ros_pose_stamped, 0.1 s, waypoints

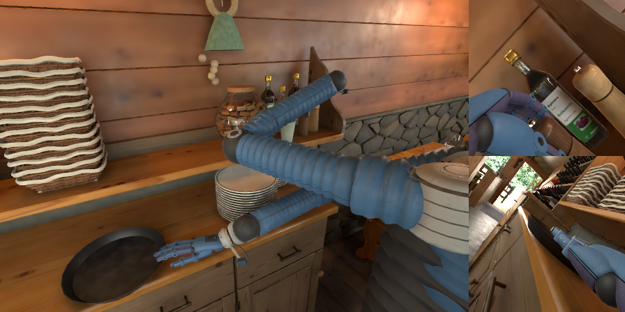R 440 637 920, 8 48 -87, 34 81 48, 31, tips 62 120 84, 27 161 111, 4 173 117, -18 161 113. L 733 -63 1325, 46 -2 -89, -88 5 -47, 68, tips 15 0 143, 22 -84 142, 6 -82 142, -11 -83 137. Camera -116 731 1558, 83 -40 -39, -45 -89 -4
right_pose: {position: {x: 0.4400, y: 0.6366, z: 0.9200}, orientation: {x: -0.177, y: -0.952, z: -0.251, w: 0.005}}
right_gripper: {position: 0.0315}
right_thumb: {thumb_x: 0.0621, thumb_y: 0.1201, thumb_z: 0.0840}
right_index: {index_x: 0.0271, index_y: 0.1607, index_z: 0.1106}
right_middle: {middle_x: 0.0041, middle_y: 0.1725, middle_z: 0.1173}
right_ring: {ring_x: -0.0184, ring_y: 0.1614, ring_z: 0.1129}
left_pose: {position: {x: 0.7329, y: -0.0632, z: 1.3254}, orientation: {x: -0.668, y: 0.705, z: -0.173, w: 0.166}}
left_gripper: {position: 0.0677}
left_thumb: {thumb_x: 0.0151, thumb_y: -0.0004, thumb_z: 0.1428}
left_index: {index_x: 0.0225, index_y: -0.0836, index_z: 0.1425}
left_middle: {middle_x: 0.0061, middle_y: -0.0825, middle_z: 0.1419}
left_ring: {ring_x: -0.0106, ring_y: -0.0834, ring_z: 0.1372}

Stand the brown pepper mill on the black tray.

right_pose: {position: {x: 0.4401, y: 0.6359, z: 0.9153}, orientation: {x: -0.184, y: -0.952, z: -0.243, w: 0.014}}
right_gripper: {position: 0.0305}
right_thumb: {thumb_x: 0.0622, thumb_y: 0.1204, thumb_z: 0.0842}
right_index: {index_x: 0.0271, index_y: 0.1612, index_z: 0.1101}
right_middle: {middle_x: 0.0044, middle_y: 0.1723, middle_z: 0.1179}
right_ring: {ring_x: -0.0184, ring_y: 0.1514, ring_z: 0.1239}
left_pose: {position: {x: 0.7329, y: -0.0631, z: 1.3254}, orientation: {x: -0.669, y: 0.705, z: -0.173, w: 0.161}}
left_gripper: {position: 0.0533}
left_thumb: {thumb_x: 0.0150, thumb_y: -0.0066, thumb_z: 0.1434}
left_index: {index_x: 0.0235, index_y: -0.0736, index_z: 0.1425}
left_middle: {middle_x: 0.0061, middle_y: -0.0725, middle_z: 0.1419}
left_ring: {ring_x: -0.0106, ring_y: -0.0733, ring_z: 0.1372}
